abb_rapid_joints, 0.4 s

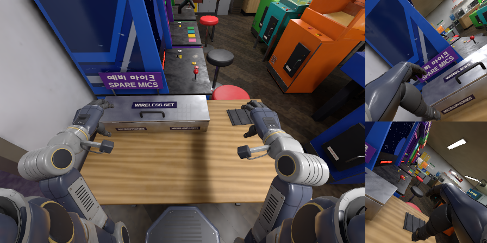R joints 35 -6 -18 144 17 -69 -14, 420 -231 243, 56 1 -83, 83 1 56, 90, tips 15 -6 125, 21 99 125, 4 100 126, -13 99 122, -27 97 106. L joints 40 2 -13 141 26 -77 -16, 427 269 244, 53 0 -85, -85 -1 -53, 90, tips 15 6 124, 21 -99 126, 4 -99 126, -12 -99 122, -28 -97 106. Torso joints 590. Base. Head 0 52. Camera 107 0 644, 61 0 -79, 0 -100 0
T_ROB_R: MoveAbsJ [34.8,-6.0,-17.7,144.0,17.3,-69.4,-13.8], vmax, fine, tool0;
T_ROB_R: g_MoveTo 89.7;
T_ROB_R: Set_thumb [14.7,-5.6,124.8];
T_ROB_R: Set_index [21.3,98.7,125.0];
T_ROB_R: Set_middle [3.8,99.5,125.5];
T_ROB_R: Set_ring [-12.7,99.3,121.7];
T_ROB_R: Set_little [-27.2,97.2,106.0];
T_ROB_L: MoveAbsJ [40.3,1.9,-13.2,140.5,25.6,-76.7,-15.9], vmax, fine, tool0;
T_ROB_L: g_MoveTo 90.4;
T_ROB_L: Set_thumb [14.7,6.1,124.2];
T_ROB_L: Set_index [21.1,-99.3,125.6];
T_ROB_L: Set_middle [4.0,-99.3,125.6];
T_ROB_L: Set_ring [-12.4,-99.4,121.7];
T_ROB_L: Set_little [-27.5,-97.2,106.0];
Set_torso [590.0];
Set_base [0.0,0.0,0.0];
Set_head [0.0,52.0];

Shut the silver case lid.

Stop;
